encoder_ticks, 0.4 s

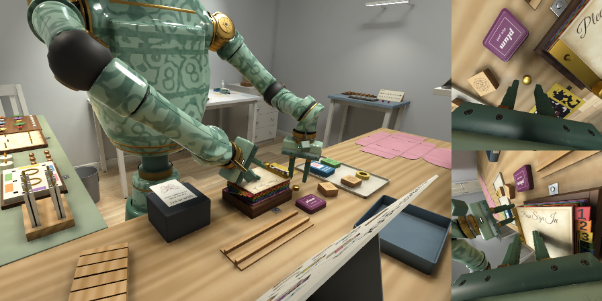R joints 83 9 -126 87 -138 -6 -53, 393 134 896, -1 84 -54, -1 -54 -84, 25. L joints 31 41 -41 98 86 -115 8, 426 285 847, -1 1 -100, -91 -41 0, 33. Torso joints 390. Base. Camera 834 -365 1212, -71 60 -36, 64 77 3
2988,2145,620,3037,476,1977,1449,25,2404,2516,1587,3167,3021,738,2135,33,390,0,0,2048

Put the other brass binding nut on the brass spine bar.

2988,2143,617,3034,477,1977,1451,26,2385,2490,1583,3116,2959,798,2079,33,390,0,0,2048
